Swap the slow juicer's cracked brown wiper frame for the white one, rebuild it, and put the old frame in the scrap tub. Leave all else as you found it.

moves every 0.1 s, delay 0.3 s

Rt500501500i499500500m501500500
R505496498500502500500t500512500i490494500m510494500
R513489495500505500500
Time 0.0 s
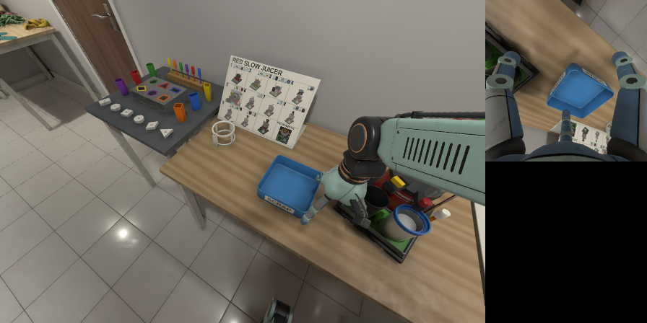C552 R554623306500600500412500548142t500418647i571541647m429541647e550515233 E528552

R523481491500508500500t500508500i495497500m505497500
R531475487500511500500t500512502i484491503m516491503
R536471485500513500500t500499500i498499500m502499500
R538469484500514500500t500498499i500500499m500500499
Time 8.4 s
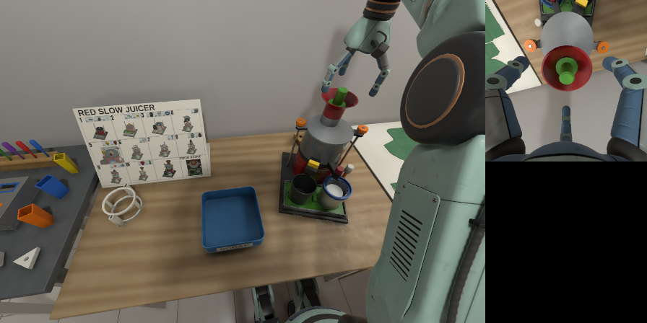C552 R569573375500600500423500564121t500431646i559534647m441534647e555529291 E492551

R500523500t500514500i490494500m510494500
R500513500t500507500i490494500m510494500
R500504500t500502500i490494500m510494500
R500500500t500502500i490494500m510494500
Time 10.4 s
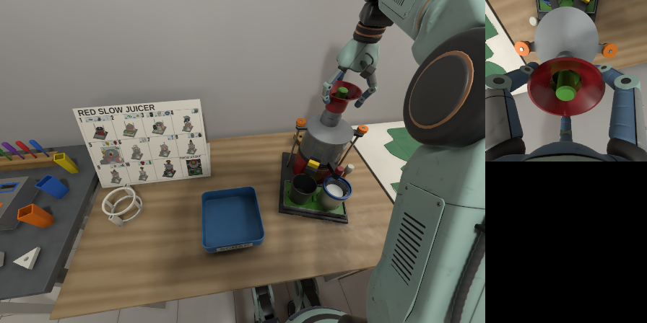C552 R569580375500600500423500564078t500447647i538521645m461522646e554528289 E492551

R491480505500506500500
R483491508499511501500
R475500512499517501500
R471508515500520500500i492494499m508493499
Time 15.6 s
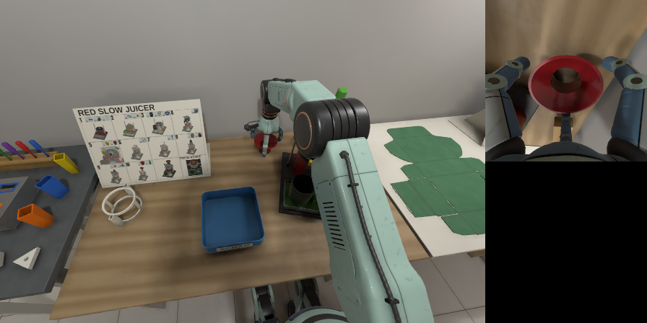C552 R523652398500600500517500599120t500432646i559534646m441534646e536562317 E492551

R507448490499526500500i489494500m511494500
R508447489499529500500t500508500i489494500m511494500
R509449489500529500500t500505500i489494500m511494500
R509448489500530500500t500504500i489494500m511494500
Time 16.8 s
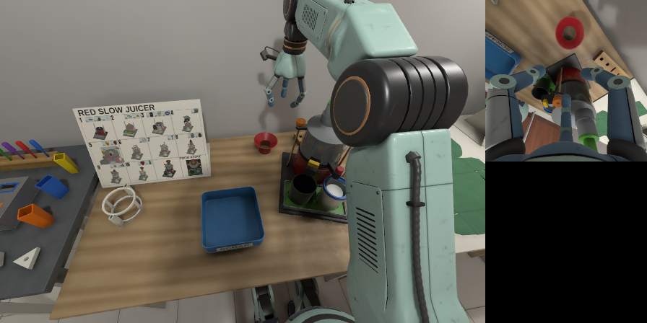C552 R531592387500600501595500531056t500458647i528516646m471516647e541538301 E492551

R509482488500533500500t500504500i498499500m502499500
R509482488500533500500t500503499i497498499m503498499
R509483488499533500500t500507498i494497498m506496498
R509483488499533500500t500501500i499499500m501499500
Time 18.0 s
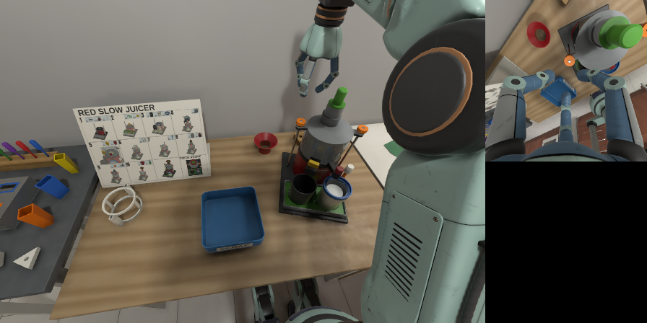C552 R543574372500600500540501408041t500471646i524514646m475514646e546525286 E492551

R501542499500501500500
R500537500
R500526500
R500514500
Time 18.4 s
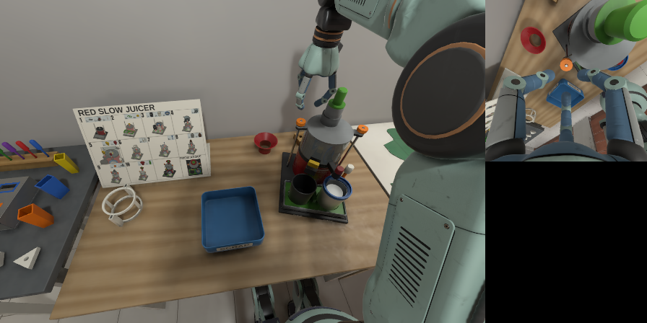C552 R544585371500600500528500404041t500471646i525514646m475515646e546524284 E492551

hold
hold
hold
R500507500
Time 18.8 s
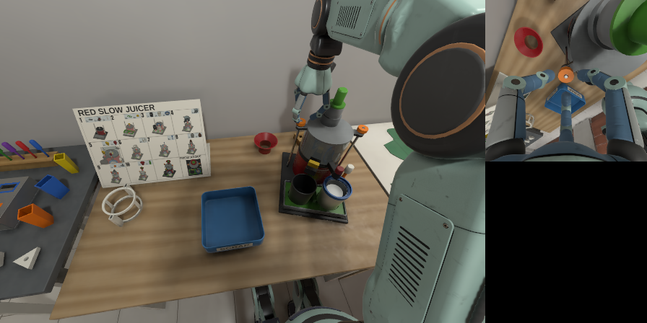C552 R544595371500600500528500404041t500471646i525514646m475515646e546524284 E492551

R500513500
R500515500
R500513500
R500508500
hold
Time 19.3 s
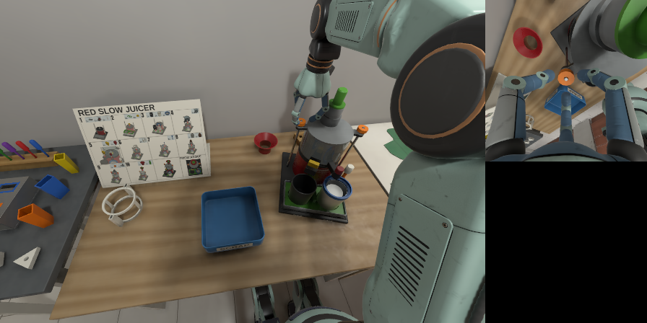C552 R544598371500600500528500404041t500471646i525514646m475515646e546524284 E492551

hold
Rt500505500i496498500m504497500
Rt500511500i490495500m509494500
Rt500511500i490494500m510494500
Rt500511500i490494500m510494500
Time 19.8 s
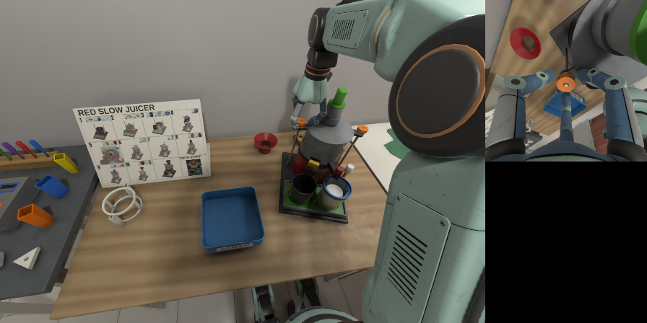C552 R544601371500600500528500404041t500471646i525514646m475515646e546524285 E492551

Rt500501499i498498499m502499499
Rt500505496i492495494m507496495
Rt500510494i487492491m512493492
Rt500508496i490494494m508495495
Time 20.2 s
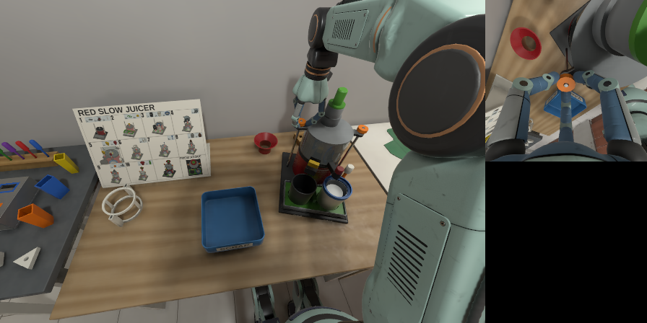C552 R544601371500600500528500404025t500480647i518511648m482510647e546524285 E492551

hold
Ri492494496
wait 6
R500498500500477499500
R500498500500454499500
R500499500500446500500i492492495m508496496
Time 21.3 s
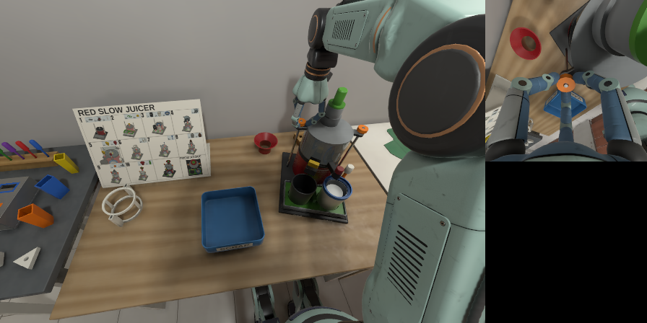C552 R544602371500600500528500404024t500480646i517511646m483510646e546524285 E492551

R500499500500444500500t500509496i490491494m510495495
R500499500500444500500t500510495i489490493m511494494
R500498499500444500500t500511495i487490493m513493494
R500498499500444500500m512493493
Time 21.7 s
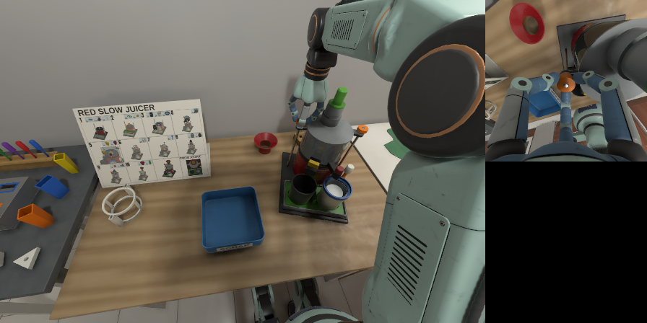C552 R544601371500600500573500432024t500480646i517511646m483509646e546524285 E492551

R500499500500444500500
R500498500500444500500
R500498499500445500500
R499498499500445500500
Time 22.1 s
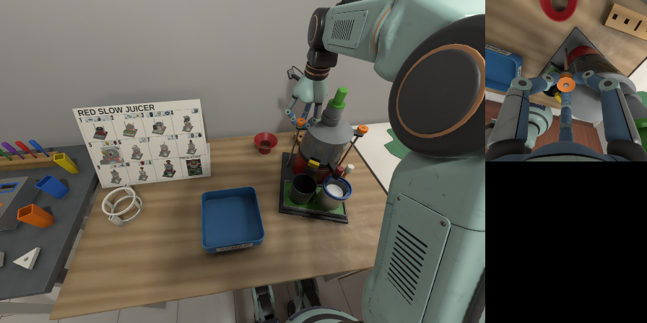C552 R544601370500600500600500509023t500480646i517511646m483510645e546524285 E492551

R499498499500444500500
R500499499500444500500
R500498499500445500500i488489492m512492494
R500498499500444500500
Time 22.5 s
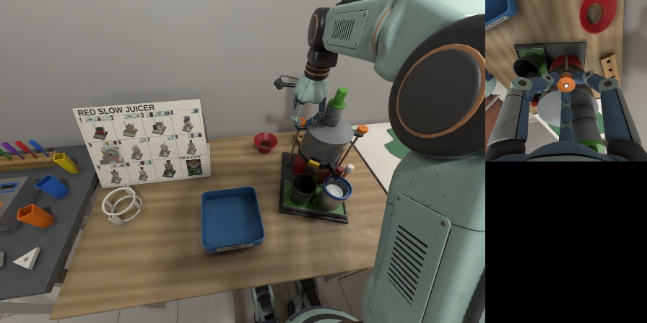C552 R544601370500600500560500580023t500481646i517511646m483510645e546524284 E492551

R500499499500444500500
R500498499500444500500
R500498499500445500500
R500499499500444500500
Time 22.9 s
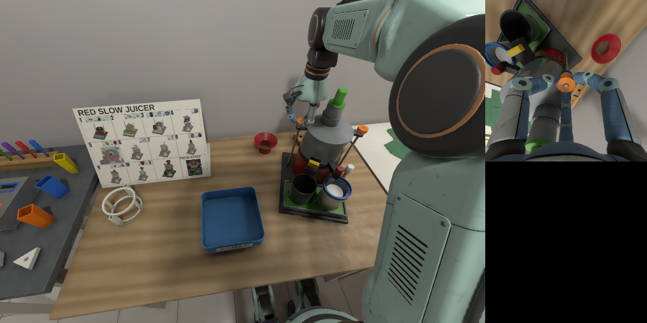C552 R544601370500600500481500598023t500481646i517511646m483510645e546524284 E492551

R500498499500444500500
R500498499500444500500
R500499499501444500500
R500498499501444500500
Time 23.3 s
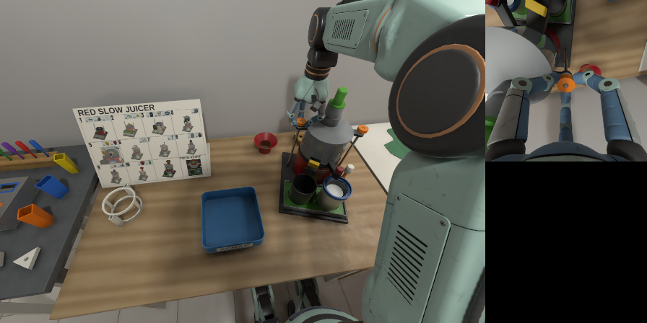C552 R544601371500600500414500552023t500481646i517511646m483509645e546524285 E492551

R500498500500448499500t500508496i491491495m510495495
R500499500500468499500t500503499i497497499m504498499
R500498500500492500500t500499500i501501500m499501500
R500499500500521500500t500497500i502502500m497502500
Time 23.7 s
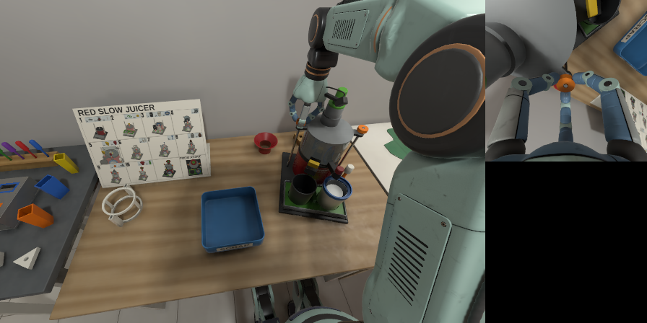C552 R544601370499600500404500471023t500480646i517510645m482509646e546524284 E492551

R500499500500543500500t500496500i504502500m496502500
R500500499500554500500i503502500
R501500500500556501500
R500500500500555501500t500498500i502501500m498502500
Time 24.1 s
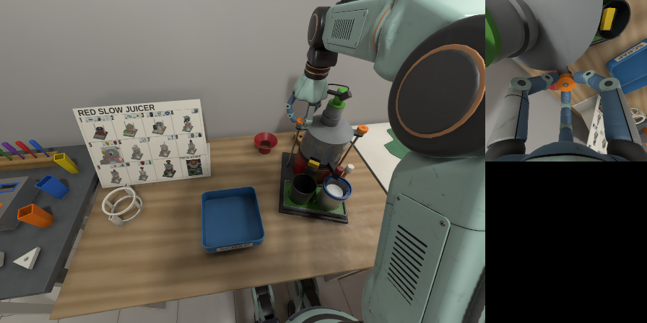C552 R544601371500600500410500457027t500478646i518511646m481511646e546524285 E492551

R500500500500555500500t500498500i502501500
R500500500500556500500
R500500500500555500500
R500501500499555501500i501500501m499501501
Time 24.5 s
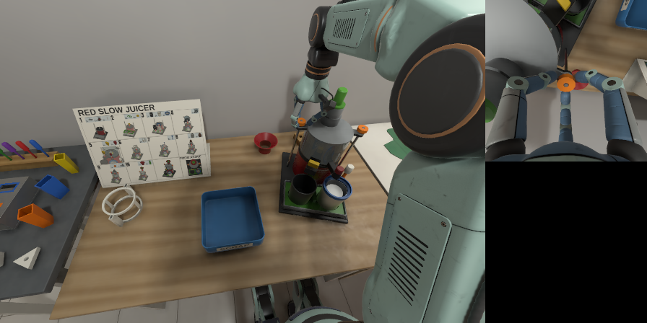C552 R544601371500600500407500536034t500475646i521513646m478512646e546524284 E492551

R500501500500556501500
R500500500500556500500t500499500
R500499500500555500500
R500500500500555500500
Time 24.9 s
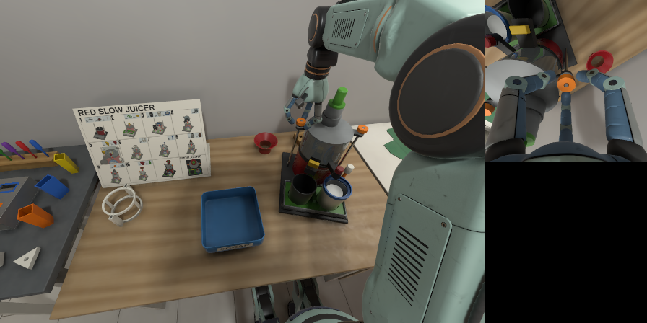C552 R544601371500600500464500593038t500473646i523514646m477513646e546524285 E492551

R500500500500555500500
R500500500500556501500
R500500500500556501500
R500500500500555500500
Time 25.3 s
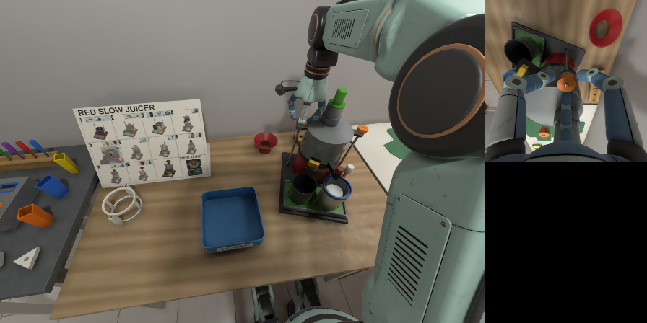C552 R544601371500600500545500589039t500472646i524514647m476514647e546524284 E492551

R500500500500555500500
R500500500500556500500
R500500500500556500500
R500500500500555500500
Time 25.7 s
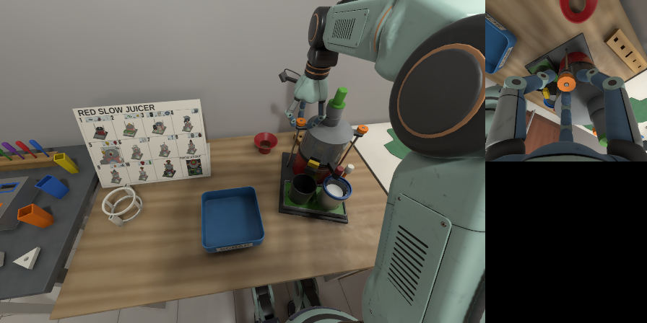C552 R544601371500600500596500526039t500472646i524514647m476514647e546524285 E492551

R500500500500555500500
R500500500500555500500
R500500500500552500500t500505501i494496500m506497500
R500500500500532500500t500511501i489493500m511494500
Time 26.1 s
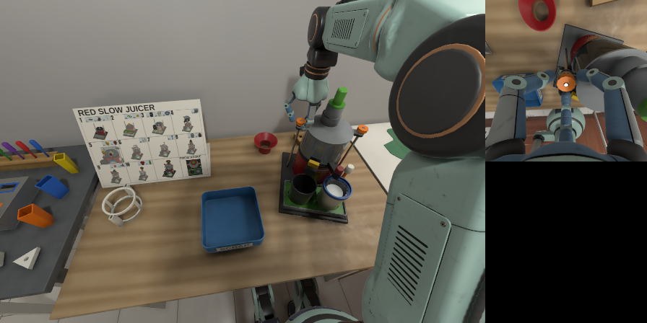C552 R544601371500600500584500445039t500472646i524514647m476514647e546524285 E492551

R500500500500513500500t500512500i489493499m511493499
Rt500502499i497498499m503498499
Rt500506496i492496495m508495495
Rt500511494i486492491m514492491
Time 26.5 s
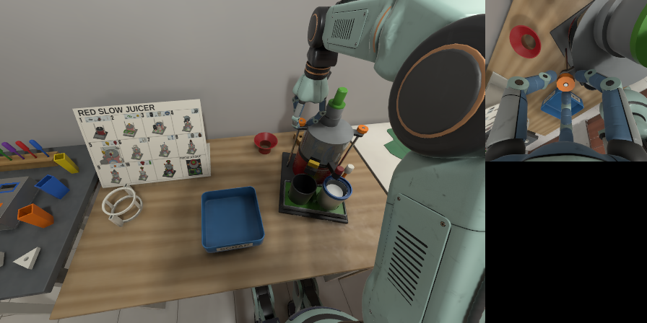C552 R544601371500600500530500405030t500477647i519511647m480512647e546524285 E492551

Rt500514493i483490490m517490490
R500499500500496500500t500513494i484491491
R500499500500477500500
R500499500500456500500m515491492
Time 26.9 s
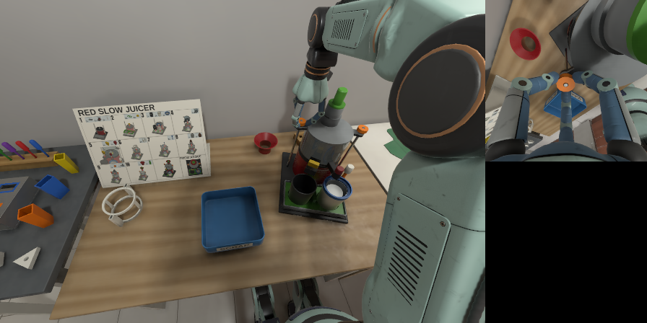C552 R544601370500600500528500404024t500479646i517510647m483510647e546524285 E492551

R500499500500446500500
R500499500500445500500
R500499500500445500500
R500499500500444500500
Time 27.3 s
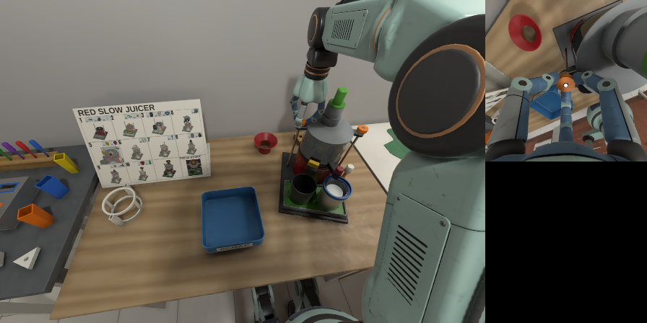C552 R544601370500600500558500419023t500480646i516510646m483510646e546524285 E492551

R499499500500444500500
R499499500500445500500
R499499499500444500500t500512495i485489491m516492491
R500499499500445500500
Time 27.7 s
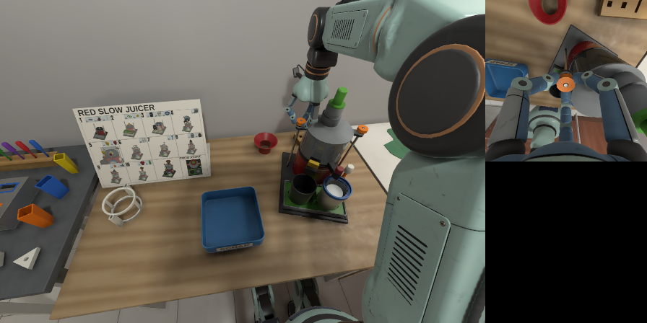C552 R544601371500600500599500489023t500480646i516510646m483510646e546524285 E492551

R500499499500445500500
R500499499500445500500
R499499499500444500500
R499499499500444500500
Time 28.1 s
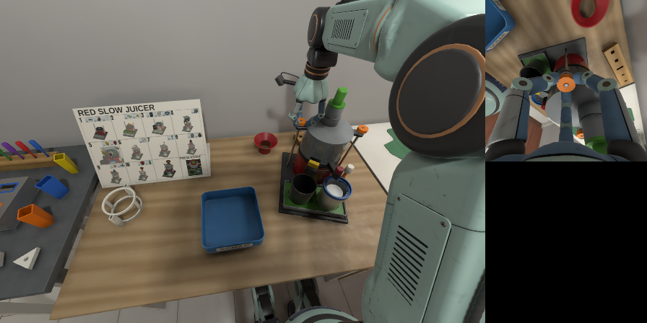C552 R544601371500600500575500566023t500480646i516510646m483510646e546524284 E492551

R500499499500445500500
R500499499500444500500
R500499499500444499500
R500499499500444499500
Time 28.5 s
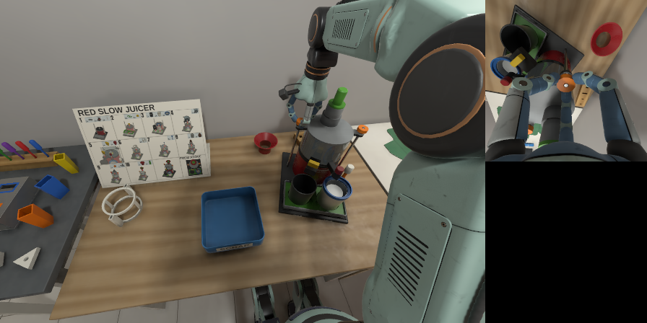C552 R544601371500600500502500600023t500481646i516510646m483510646e546524284 E492551

R500499499500444500500
R500499499500444500500
R500499499500444500500
R500499499500444500500i486488491m517491491
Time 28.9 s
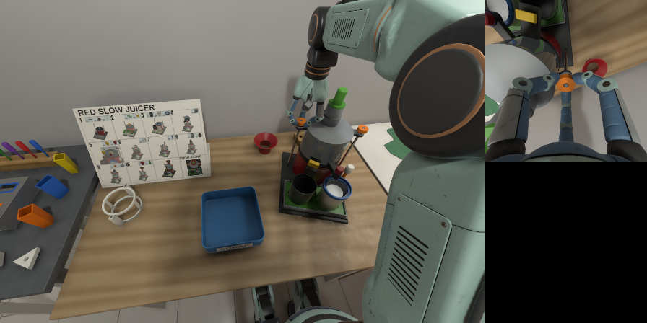C552 R544601371500600500427500569023t500481646i516510646m483510646e546524284 E492551

R500499499500445499500
R500499499500448499500t500509496i489491494m513493494
R500499500500467500500t500503499i496497498m504498498
R501499500500492500500t500499500i501501500m499501500
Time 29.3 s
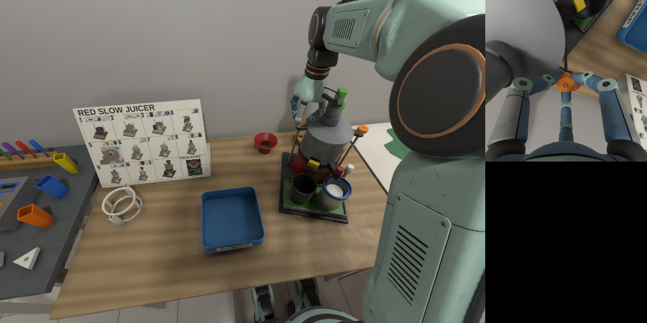C552 R544601371499600500400499492023t500480646i516510646m483510646e546524284 E492551

R501499500500521500500t500497500i502502500m497502500
R500499500500543500500t500495500i504502500m496502500
R500500499500553500500t500494500i506503500m495503500
R500500499500556500500m496502500
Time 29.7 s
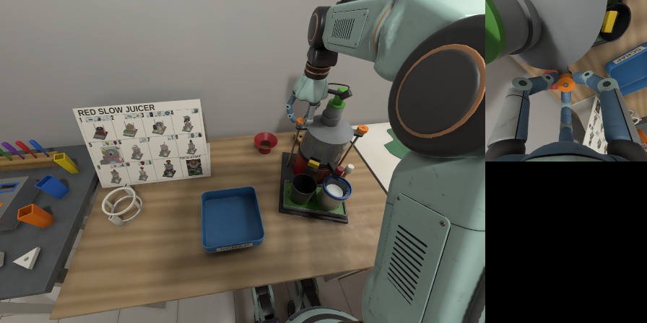C552 R544601371500600500415500447025t500479647i517511647m482511647e546524285 E492551

R500500500500556501500t500498500
R500500501500556501500
R500500500500555500500
R500500500500556500500
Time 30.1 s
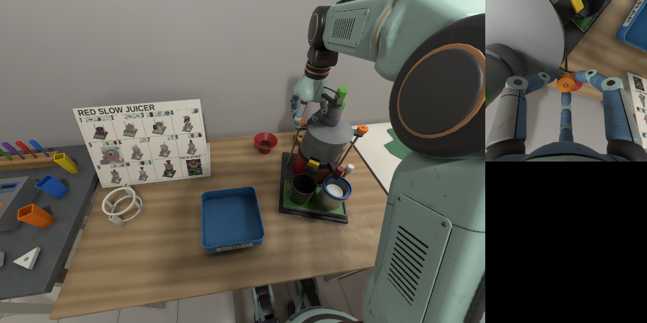C552 R544601370500600500401500516037t500473647i522513647m477513647e546524284 E492551

R500500500500555500500
R500500500500556501500
R500500500500555501500
R500500500499555500500
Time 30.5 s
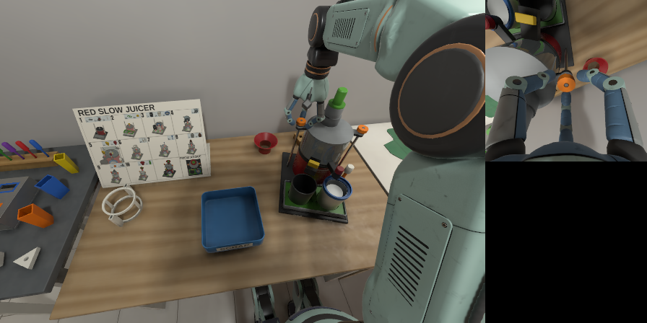C552 R544601370500600500446500584039t500473647i524514647m476514646e546524284 E492551

R500500500499555500500
R500501500500556500500
R500500500500556500500
R500500500500556500500
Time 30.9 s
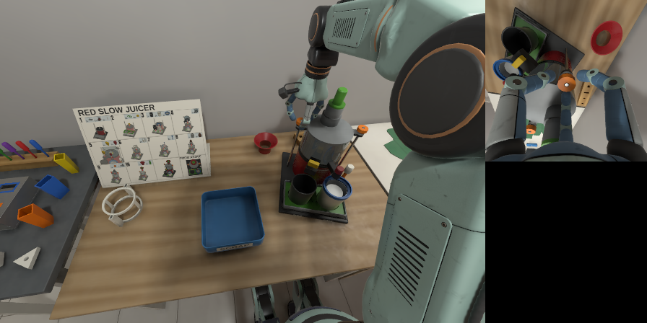C552 R544601371500600500526500597039t500473647i524514647m476514646e546524285 E492551

R500500500500555500500
R500500500500555500500
R500500500500556500500
R500500500500555500500
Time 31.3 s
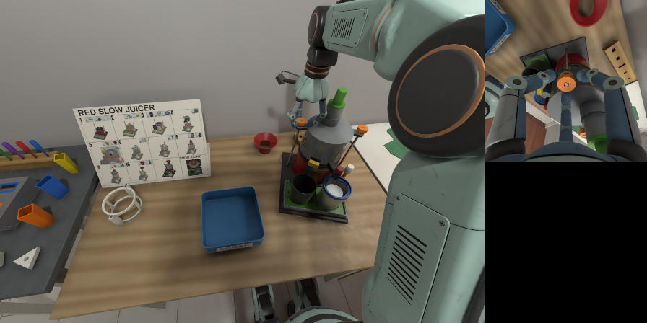C552 R544601371500600500589500545039t500473647i524514647m476514646e546524285 E492551

R500500500500555500500
R500500500500555500500
R500500500500556500500
R500500500500551500500t500506500i495497500m505497500
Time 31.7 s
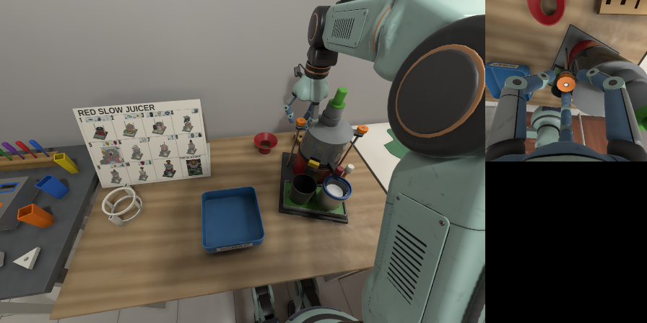C552 R544601371500600500593500464039t500473647i524514647m476514646e546525285 E492551

R500500500500533500500t500512500i490494500m510494500
R500500500500512500500t500512500i490494500m510494500
Rt500503500i497498500m503498500
R500500499500500500500t500503497i496497497m503498497
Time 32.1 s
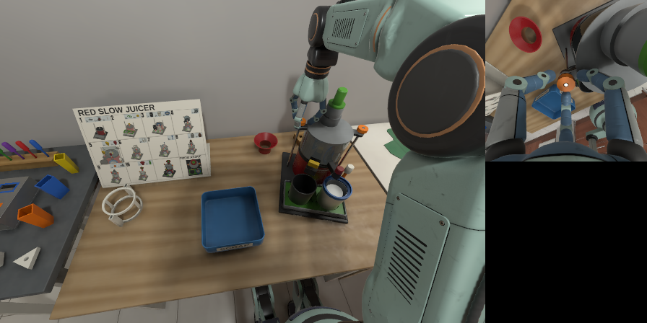C552 R544601371500600500538500408037t500474647i523514647m477513646e546524285 E492551

Rt500508494i490494492m509494493
Rt500513493i485491490m514492491
R500499500500496500500t500512494i486492492m513493493
R500499499500477500500i487493493
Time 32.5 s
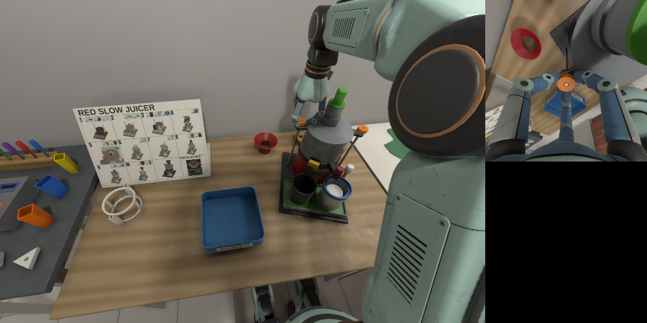C552 R544601371500600500528500404026t500479648i518510647m482510647e546524285 E492551

R500499499500456500500
R500499499500447500500
R500499499500445500500
R500498499501444500500
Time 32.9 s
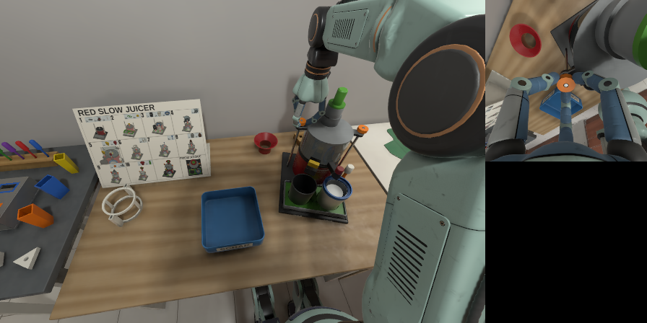C552 R544601371500600500542500409023t500480646i517510645m483509645e546524285 E492551

R500498499501444500500
R500499500500444500500
R500499500500444500500i488491493
R500498500500444500500
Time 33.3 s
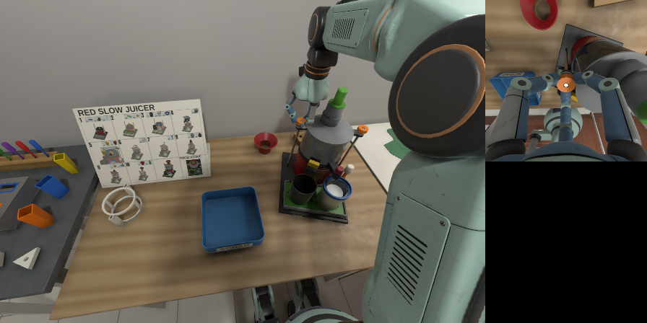C552 R544601370500600500595500468023t500480646i517510645m483509645e546524284 E492551

R500498499500445500500
R500499499500444500500
R500499500501445500500
R500499500501444500500
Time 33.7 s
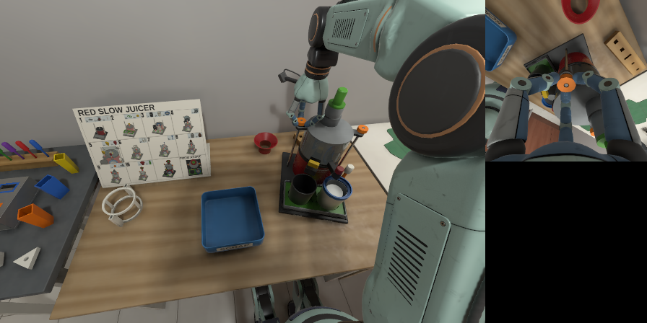C552 R544601371500600500587500549023t500480646i517510645m483509645e546524285 E492551

R500499500500445500500
R500499500500444499500
R500498500500444499500
R500498499500445500500
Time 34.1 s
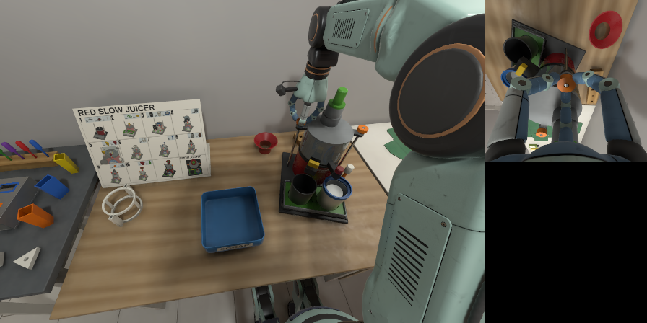C552 R544601371500600500523500597023t500480646i517510645m483509645e546524284 E492551

R500499499500444500500
R500499499500445500500
R499498500500445500500
R500499500500444500500
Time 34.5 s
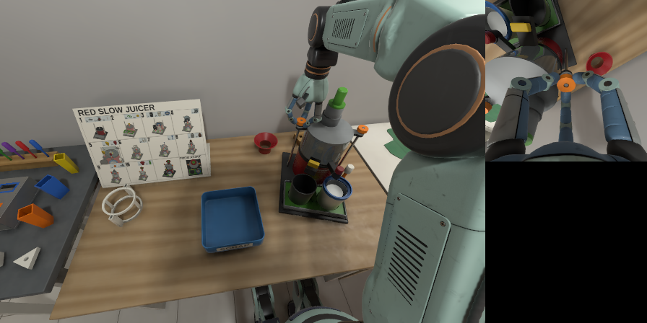C552 R544601371500600500442500582023t500480646i517510645m483509645e546524284 E492551

R500499499500444500500
R500499499500444500500
R500499499500448500500t500508496i491492495m510496495
R500499499500467500500t500503499i497497499m504499499
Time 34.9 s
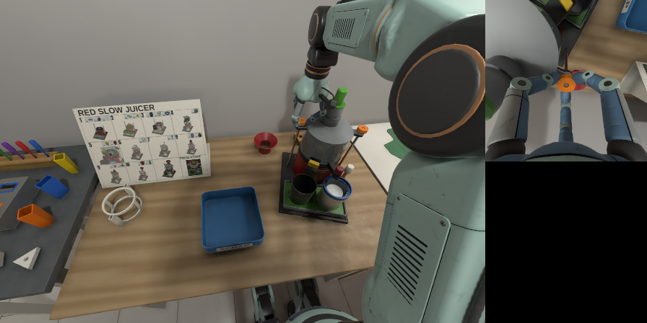C552 R544601371500600500401500513023t500480646i517510645m483509645e546524285 E492551

R500499499500491500500t500499500i501501500m499501500
R500499499500519500500t500497500i503502500m497502500
R500499500500541500500t500496500i504502500m497502500
R500500500500551500500i503502500
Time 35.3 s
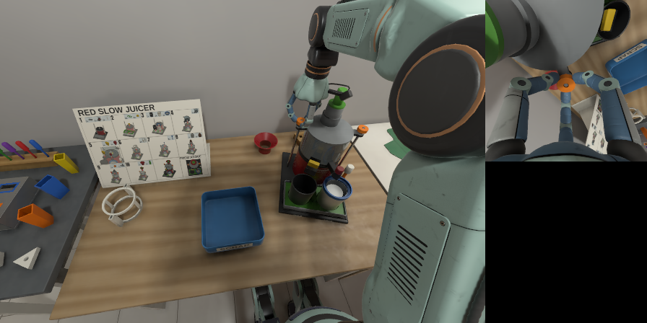C552 R544601371500600500416500446024t500479646i517510645m482509645e546524285 E492551

R500500500500553500500m498501500
R500500500500552500500t500499500i502501500m498501500
R500500500500551500500t500499500m498501500
R500500500500552500500t500498501i502501501m498501501
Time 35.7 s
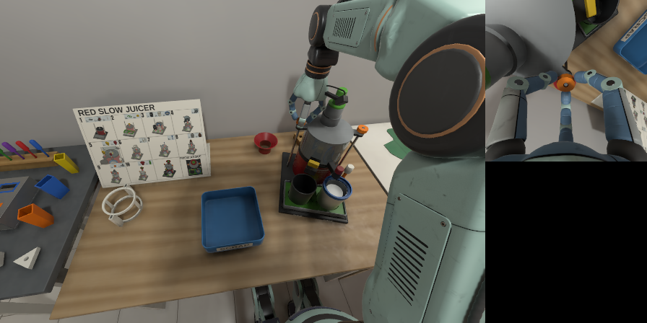C552 R544600371500600500400500493032t500475646i520512646m479511646e546524285 E492551

R500500500500553500500m498501501
R500500500500552501500
R500500500500552501500i501500500
R500500500500552500500m500501500
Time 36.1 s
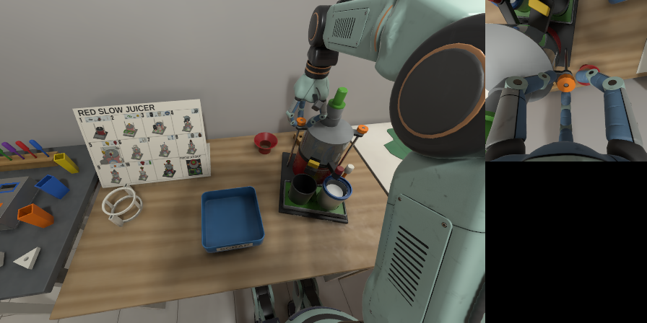C552 R544600370500600500424500565036t500474646i522513646m477513646e546524284 E492551

R500500500499552500500
R500500500500553501500
R500500500500552500500
R500500500500553500500
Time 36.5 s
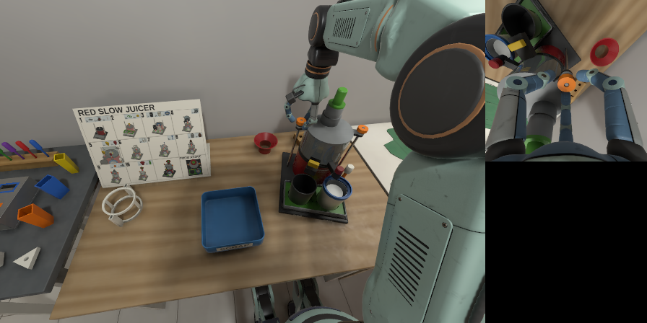C552 R544600370500600500492500600038t500473647i523514646m476513647e546524284 E492551

R500500500500553500500
R500500500500552500500
R500500500500552500500
R500500500500552500500
